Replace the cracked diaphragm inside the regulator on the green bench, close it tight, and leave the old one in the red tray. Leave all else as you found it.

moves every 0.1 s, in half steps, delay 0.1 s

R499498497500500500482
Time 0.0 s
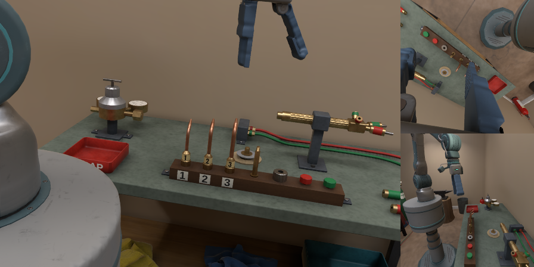C521 R526534425500600499402499479090e465422369

R487498507500504500500
R474498523500512500500
R453502544500524500500
R437508562500536500500
R425514573502548501500
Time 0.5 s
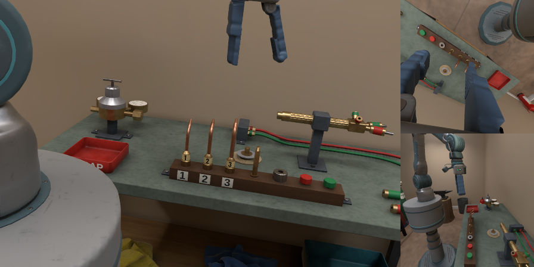C521 R520534431500600499400500491072e464422370

R421516578502556501500
R421518578502562501500
R421518578502568501500
R421518578502572501500
R421516578502576501500
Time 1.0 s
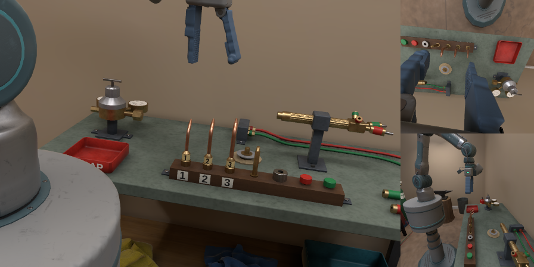C521 R499540453500600499412501548072e460425382

R421518578502576501500
R421518578504578501500
R421518578504578501500
R422518576504578501500
R421518578502576501500
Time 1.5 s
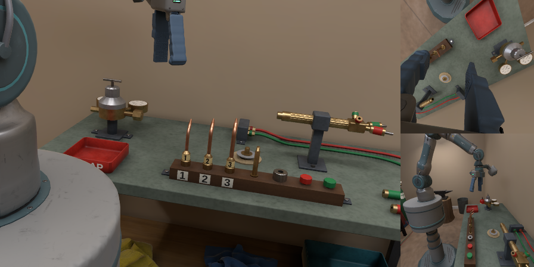C521 R481544471500600499456501590072e457429392

R421518578502574501500
R421518578502570501500
R422518576502564501500
R422518576502558501500
R424518575502550501500
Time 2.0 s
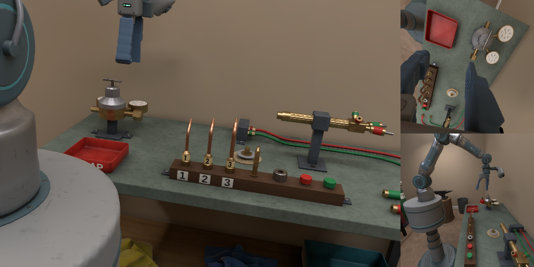C521 R460550493500600499520501598072e449439410

R434516563502540501500
R450510547502528501500
R469504526502516501500
R486500510
hold
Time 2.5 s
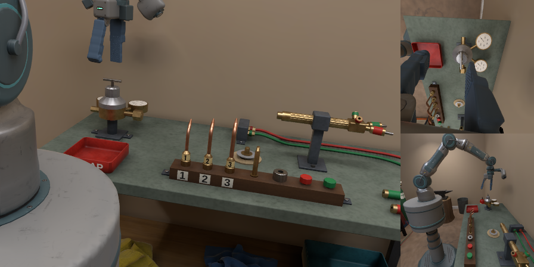C521 R449553504500600499541500591072e445446418

hold
hold
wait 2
R499494496
hold
hold
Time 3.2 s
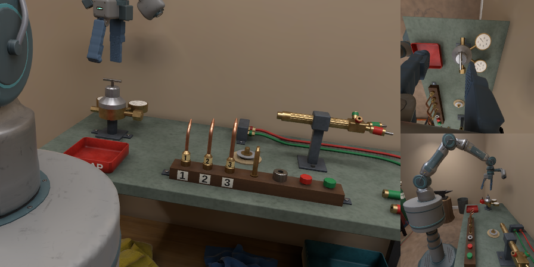C521 R449553504500600500541500591072e445446418

hold
R499502497
R506520502
R513542506
R515562507500502500500
R511570504
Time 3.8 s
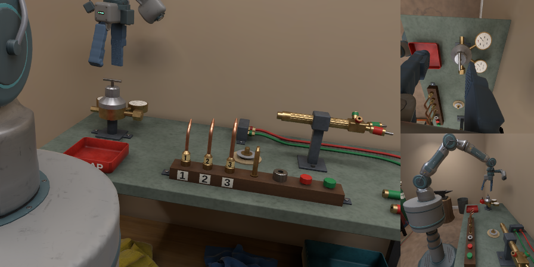C521 R450557505500600500541500591072e445448420

R504568499
R499560496
R494542492
R493528487
R495510490
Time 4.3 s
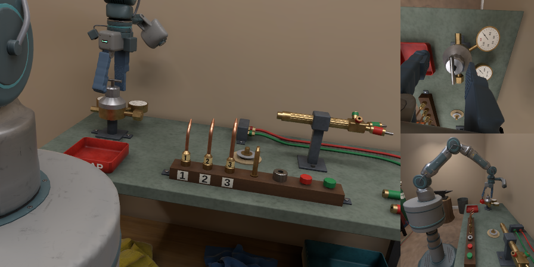C521 R451574505500600500542500591072e446455426

hold
hold
hold
hold
R499496497500500500460
R499496497500500500460
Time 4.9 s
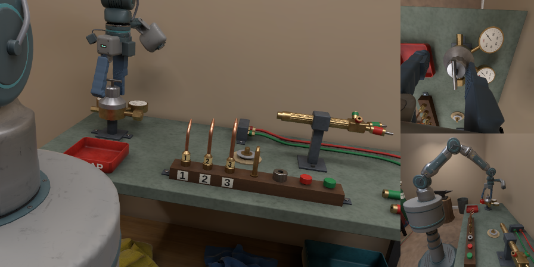C521 R451575504500600500542500591072e446455426

R499496497500500500460
R499498497501500498460
R502496501503500499463
hold
R497496501502490501500
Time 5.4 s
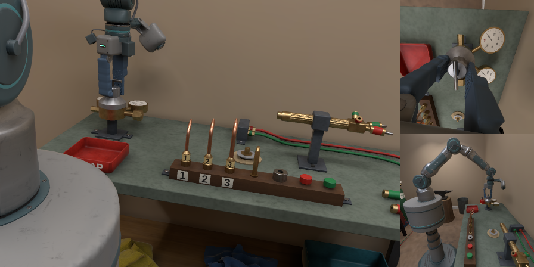C521 R451575503500600499542501591037e446455426

R493496502503470499500
R489496501503450499500
R487496500503438499500
R485496500503424499500
R482496497503406499500
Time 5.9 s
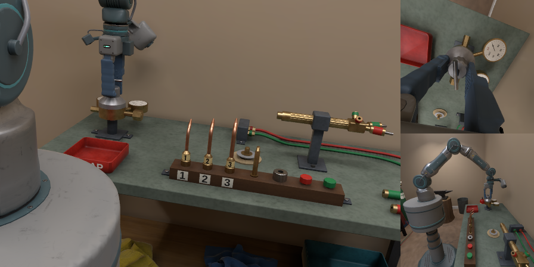C521 R449575504500600500501500600037e445455426

R481496494502390501500
R480496490500382500500
R481496486500380500500
R484496483500380500500
R489496480500380500500
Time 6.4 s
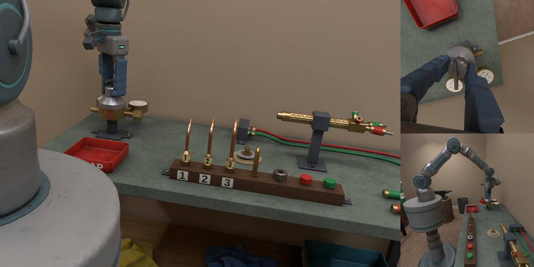C521 R445575503500600500422500562037e443454425

R493496477500380500500
R497496476500380500500
R503496478501380498500
R507496477499380497500
R510496480499380497500
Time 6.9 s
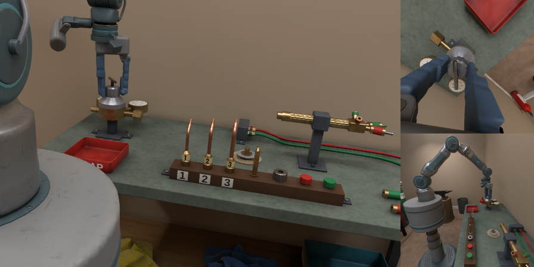C521 R444575498499600501407500462037e443451423

R514496483499378497500
R517496486499378496500
R519496491501380496500
R521496494501380496500
R521496500501380496500
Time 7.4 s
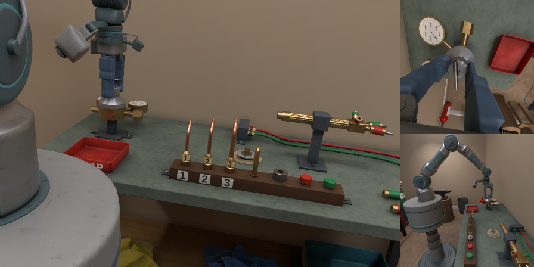C521 R447575495499600500488499401037e445449421

R522496505503380497500
R519496508503380497500
R517496512503382497500
R513496512503396497500
R509496511505418497500
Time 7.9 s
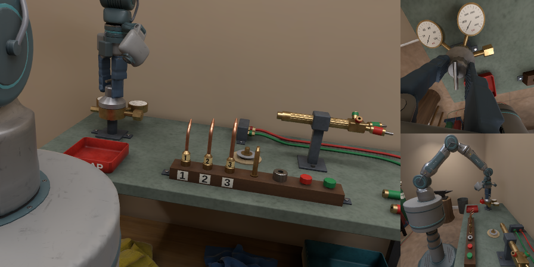C521 R452575496499600498584500446037e447451422

R504496508505448497500
R501496504504476499500
R499496502503494499500
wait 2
R500496500502502501535
hold
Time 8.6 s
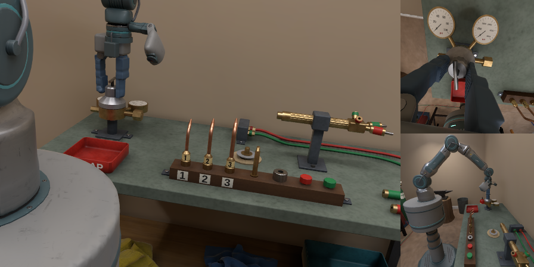C521 R453575498500600499595500468037e447451423

hold
hold
R499498497
hold
R499498497501504498500
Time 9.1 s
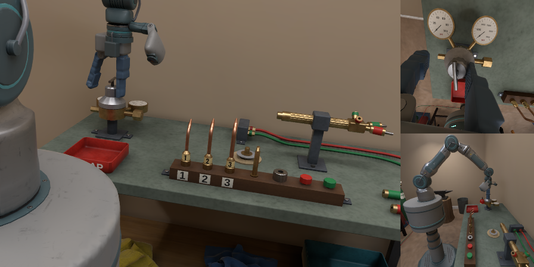C521 R453575498500600500595500467072e447451422

R501498490500526500500
R503498482500554500500
R499496475500588500500
R489496474500610500500
R477496478499622502500
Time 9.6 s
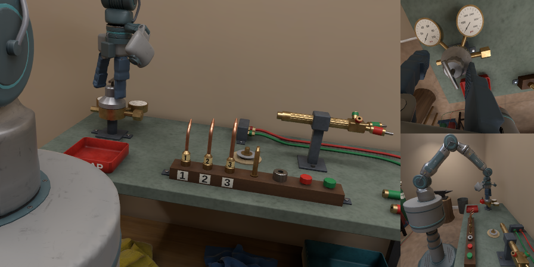C521 R453575495500600500571500430072e447449421

R471498485499626502500
R469498492499628502500
R467498498500626500500
R469498505499626502500
R472498510501626503500
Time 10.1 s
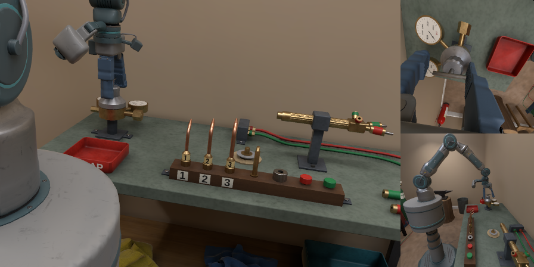C521 R446575493501600500470500405072e444448420

R478498518501628503500
R481496521502626501500
R486496525499626502500
R492496527499626502500
R501498530501626503500
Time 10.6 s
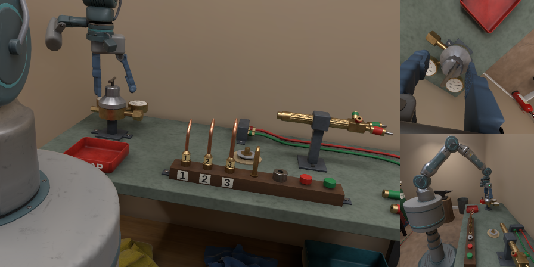C521 R441575499500600499400500496072e441451423

R506498527502626501500
R513496525502626501500
R519496520502626501500
R524498516500628500500
R526496510500628500500
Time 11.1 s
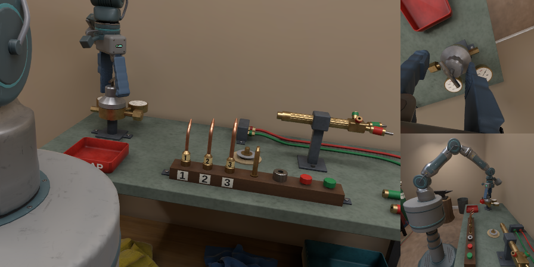C521 R444575505500600500442500582072e443455426

R529498503500626500500
R530498497503626499500
R528498490501626498500
R526496485500626500500
R517496478500624500500
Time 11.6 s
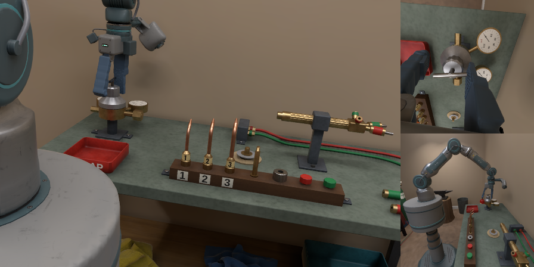C521 R452575505500600500557500582072e447455426

R510498474500620500500
R499496475500598500500
R496498480500572500500
R495498488500540500500
hold
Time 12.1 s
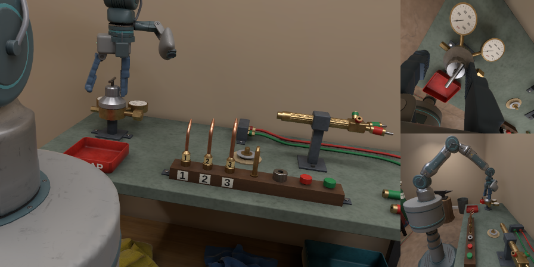C521 R453575500500600500598500520072e447452424

hold
hold
R499496497500500500460
R499496497500500500460
R499496497500500500460
R499498497500500500460
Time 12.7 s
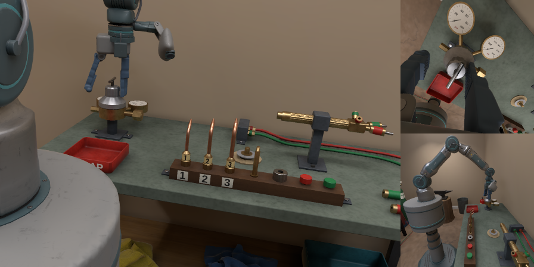C521 R453575500500600500598500519068e447452424

R499498497500500500460
R501496498501500498490
R500496500501486498490
R497496503501466498490
R494496506501438498500
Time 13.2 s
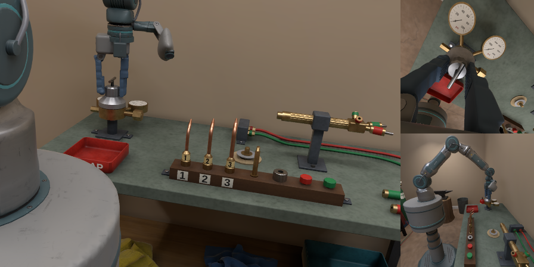C521 R453575500500600500597500525037e447452424

R491496510501412498500
R488496511501394498500
R484496510501386498500
R481496507501384498500
R480496504503384499500
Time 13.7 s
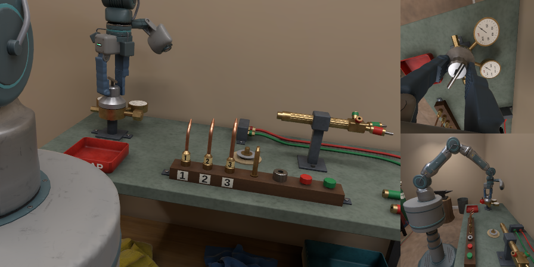C521 R451575503500600499556500583037e446454425

R479496500503386499500
R480496496502386501500
R480496492502386501500
R481496488502384501500
R484496485502384501500
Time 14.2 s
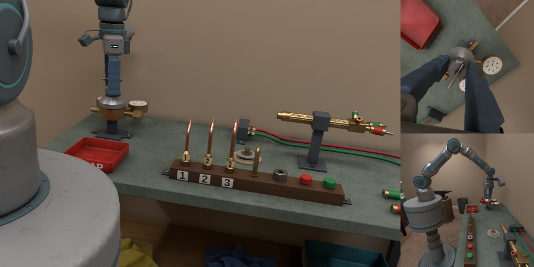C521 R446575503500600500450501587037e443454425

R487496481500386500500
R489496480500386500500
R494496479500386500500
R498496479500386500500
R500496479500388500500
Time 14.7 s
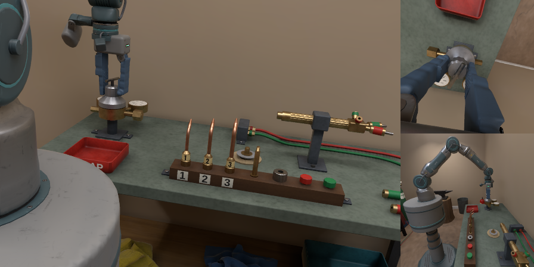C521 R444575500500600500401500513037e442452424

R503496482501402498500
R505496485501424498500
R503496490501452498500
R502496494
hold
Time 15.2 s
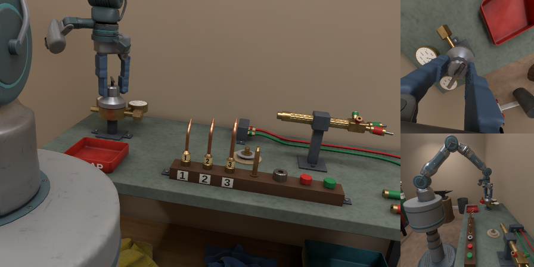C521 R445575497499600500420500440037e443450422

hold
R499496496501500498535
hold
hold
hold
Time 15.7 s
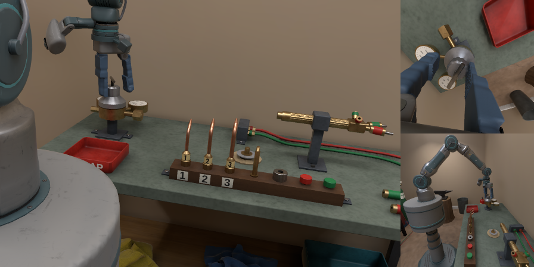C521 R445575496500600500420500440072e443449421

hold
hold
R496498499500512500500
R489498501500534500500
R484498505500564500500
R481496513500592500500
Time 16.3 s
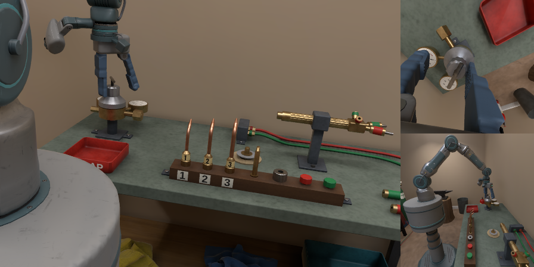C521 R444575497500600500412500453072e442450422

R486496519499608502500
R495498524501616503500
R505498525502618501500
R511496524502618501500
R517498520500616500500
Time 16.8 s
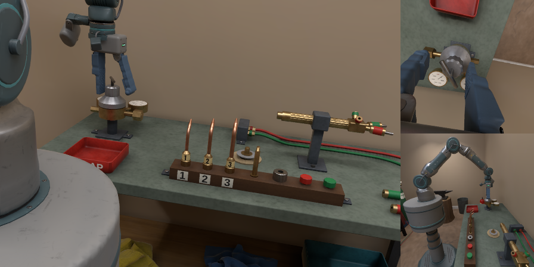C521 R442575503500600500411500546072e442454425

R521498515500616500500
R524498512502618501500
R525496506502618501500
R527496500502618501500
R526496496500616500500
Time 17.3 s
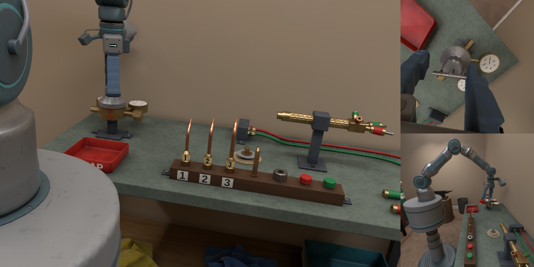C521 R447575506500600500483500599072e444456427

R526498489500616500500
R526498485500616500500
R519498479500616500500
R508496473500614500500
R499496475500600500500
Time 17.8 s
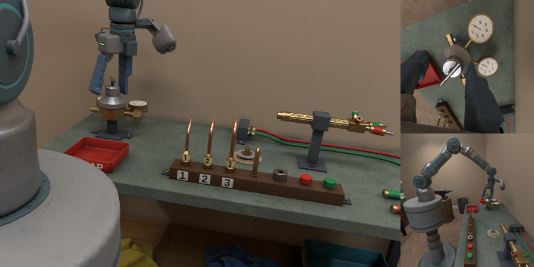C521 R454575503500600500582500558072e448453425

R494498479498578499500
R493498487498550499500
hold
R497496495500506500500
hold
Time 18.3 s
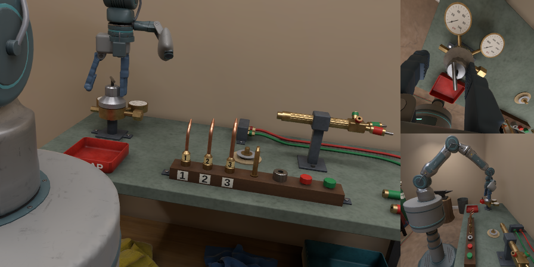C521 R453575500500600500599500512072e447452424

hold
R498496499500498500460
R498498499500500500460
R499498497500500500460
hold
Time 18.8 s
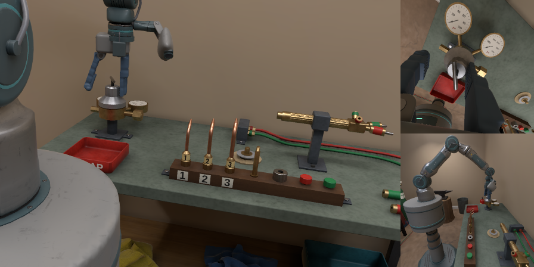C521 R453575500500600500599500512072e447452424

R499496497500500500460
R501496498501500498463
R501496498501496498500
R499496502500476500500
R496496505500450500500
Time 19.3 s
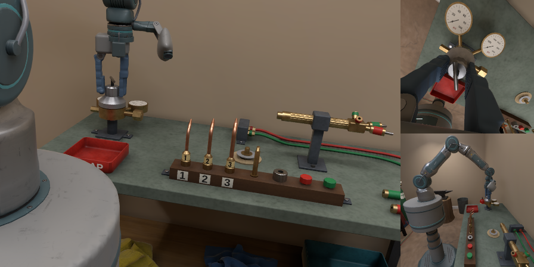C521 R453575500500600500599500514037e447452424

R493496510501418498500
R490496512501396498500
R486496510501384498500
R484496510503382499500
R482496505503382499500
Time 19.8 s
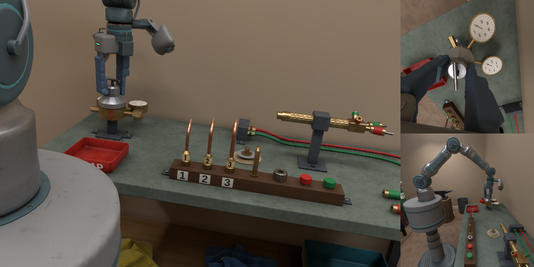C521 R451575503500600499558500581037e446454425

R480496502503382499500
R480496498503380499500
R479496493502380501500
R480496490502380501500
R483496486502380501500
